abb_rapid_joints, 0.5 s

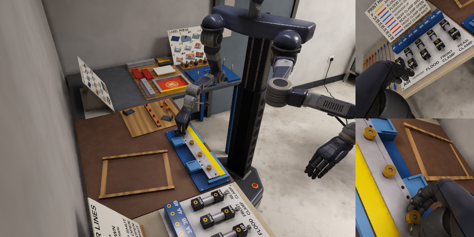R joints -5 -15 -6 109 -1 -57 0, 387 -131 56, 0 1 -100, 99 17 0, 13, tips 9 34 123, 24 62 125, 3 64 125, -10 43 56, -22 42 51. L joints 26 87 90 72 -54 -107 -115, 401 560 273, 0 0 -100, -92 38 0, 96, tips 15 12 123, 21 -106 124, 4 -106 125, -13 -107 122, -28 -104 102. Torso joints 734. Base. Camera 1257 632 1014, -58 -55 -60, -68 73 -1
T_ROB_R: MoveAbsJ [-4.5,-15.1,-5.7,109.4,-1.0,-57.2,0.1], vmax, fine, tool0;
T_ROB_R: g_MoveTo 13.2;
T_ROB_R: Set_thumb [9.4,34.4,123.3];
T_ROB_R: Set_index [24.4,61.5,125.0];
T_ROB_R: Set_middle [3.1,63.6,124.9];
T_ROB_R: Set_ring [-10.1,42.7,55.9];
T_ROB_R: Set_little [-21.7,41.7,51.1];
T_ROB_L: MoveAbsJ [25.6,86.7,90.1,71.7,-54.1,-106.6,-115.3], vmax, fine, tool0;
T_ROB_L: g_MoveTo 96.0;
T_ROB_L: Set_thumb [15.1,12.0,123.1];
T_ROB_L: Set_index [21.1,-105.7,124.2];
T_ROB_L: Set_middle [4.0,-106.2,125.3];
T_ROB_L: Set_ring [-12.5,-106.9,121.5];
T_ROB_L: Set_little [-28.1,-104.4,102.2];
Set_torso [733.7];
Set_base [0.0,0.0,0.0];

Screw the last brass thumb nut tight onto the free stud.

T_ROB_R: MoveAbsJ [-3.5,-14.8,-12.3,109.3,-15.8,-59.7,21.3], vmax, fine, tool0;
T_ROB_R: g_MoveTo 0.5;
T_ROB_R: Set_thumb [27.3,68.4,105.3];
T_ROB_R: Set_index [20.5,44.0,117.7];
T_ROB_R: Set_middle [5.2,45.5,115.9];
T_ROB_R: Set_ring [-10.4,42.5,56.0];
T_ROB_R: Set_little [-21.1,41.0,51.3];
T_ROB_L: MoveAbsJ [25.8,86.7,90.1,71.6,-54.1,-106.7,-115.4], vmax, fine, tool0;
